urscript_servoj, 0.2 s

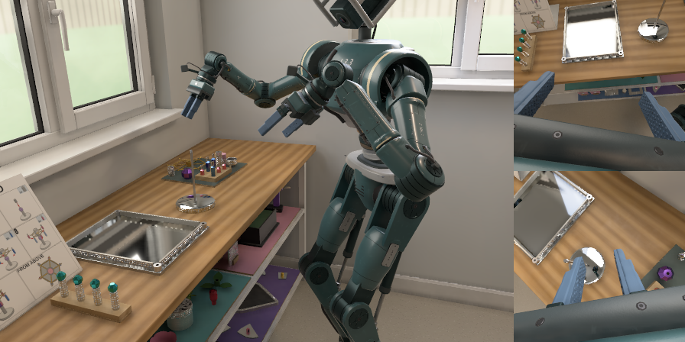R joints 40 54 -18 111 -121 90 18, 523 -326 309, 57 13 -81, 21 -98 0, 38. L joints 28 52 -3 144 -109 91 -1, 388 194 355, 59 -44 -68, -76 -60 -27, 110. Torso joints 433. Base. Camera 792 1293 660, -29 -90 -33, -95 31 -3
servoj([0.6986, 0.9489, -0.3152, 1.9422, -2.1045, 1.5693, 0.3133]) # right
rq_move(167) # right
servoj([0.4936, 0.9075, -0.0572, 2.5093, -1.8945, 1.5838, -0.0201]) # left
rq_move(0) # left
set_torso([0.433])
set_base([0.000, 0.000, 0.0000])

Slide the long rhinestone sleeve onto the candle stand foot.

servoj([0.5415, 1.0653, -0.1608, 1.9123, -2.0300, 1.4226, 0.2131]) # right
servoj([0.4909, 0.9076, -0.0575, 2.5098, -1.8970, 1.5825, -0.0208]) # left
set_torso([0.434])
